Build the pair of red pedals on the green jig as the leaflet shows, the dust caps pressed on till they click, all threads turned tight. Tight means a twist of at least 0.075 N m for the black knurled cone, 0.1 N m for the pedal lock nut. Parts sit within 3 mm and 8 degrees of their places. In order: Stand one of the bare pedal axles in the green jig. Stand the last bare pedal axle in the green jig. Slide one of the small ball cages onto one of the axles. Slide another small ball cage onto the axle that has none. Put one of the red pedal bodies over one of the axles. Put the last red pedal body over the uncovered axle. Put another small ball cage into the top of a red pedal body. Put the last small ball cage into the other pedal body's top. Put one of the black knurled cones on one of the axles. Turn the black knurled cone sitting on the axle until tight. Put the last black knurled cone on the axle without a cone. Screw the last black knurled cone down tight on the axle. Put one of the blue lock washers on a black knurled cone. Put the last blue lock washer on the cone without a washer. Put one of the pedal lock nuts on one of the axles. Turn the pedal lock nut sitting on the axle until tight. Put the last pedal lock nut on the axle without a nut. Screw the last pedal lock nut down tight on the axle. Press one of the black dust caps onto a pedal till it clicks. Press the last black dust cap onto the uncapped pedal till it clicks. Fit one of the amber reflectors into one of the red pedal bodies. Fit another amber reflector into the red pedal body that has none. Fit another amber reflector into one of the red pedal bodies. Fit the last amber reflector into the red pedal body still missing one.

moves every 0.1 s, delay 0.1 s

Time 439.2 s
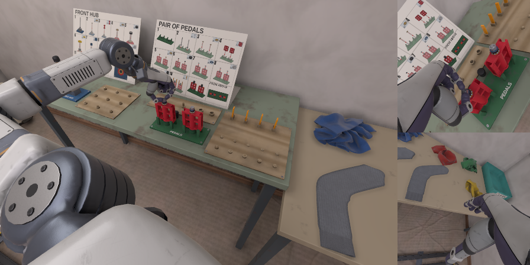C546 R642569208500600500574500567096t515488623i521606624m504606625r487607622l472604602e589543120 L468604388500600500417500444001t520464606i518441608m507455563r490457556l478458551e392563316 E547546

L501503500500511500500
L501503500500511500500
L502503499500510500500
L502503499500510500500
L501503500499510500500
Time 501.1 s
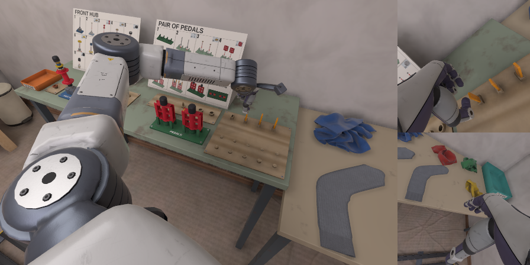C546 R642569208500600500574500567096t515488623i521606624m504606625r487607622l472604602e589543120 L545619391502600505457505410013t518473606i518433608m507456574r490460566l478461560e453552356 E547546

L500514500
L500510500
hold
hold
hold
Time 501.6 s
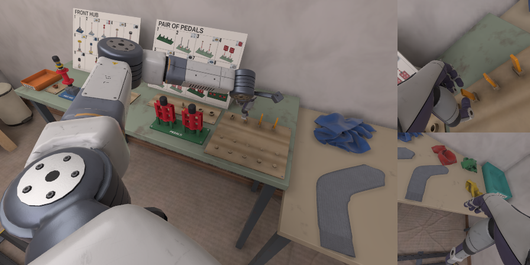C546 R642569208500600500574500567096t515488623i521606624m504606625r487607622l472604602e589543120 L545622391502600505457505410013t518473606i518433608m507456574r490460566l478461560e453554356 E547546

Lt500495500i500505500
hold
Li500505500
Li501505500
Lt500499500i501505500
Lt500502500i501505500
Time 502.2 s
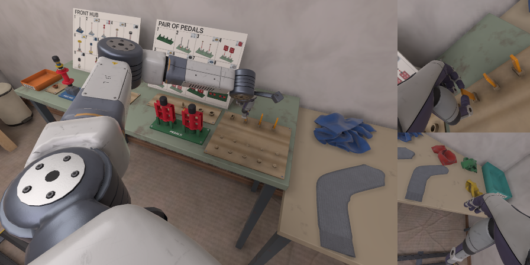C546 R642569208500600500574500567096t515488623i521606624m504606625r487607622l472604602e589543120 L545622391502600505457505410004t518468606i518441608m507456574r490460566l478461560e453554356 E547546

Li500501500
Lt500498499i500502499m500500499r500500499l501500499
Lm500500497r500500497l501500497
Lt500496499i500503498
Lm500500497r500500497l500500497
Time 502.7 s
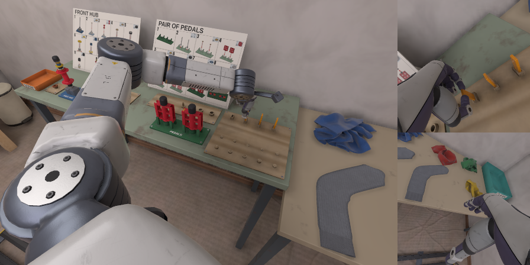C546 R642569208500600500574500567096t515488623i521606624m504606625r487607622l472604602e589543120 L545622391502600505457505410003t517467606i518442608m507456571r490460564l479461557e453554356 E547546

Li501504498m500500497r500500497l500500498
Lm500500497l500499498
L500497500m500500497r500499498
L500491500
L498484500
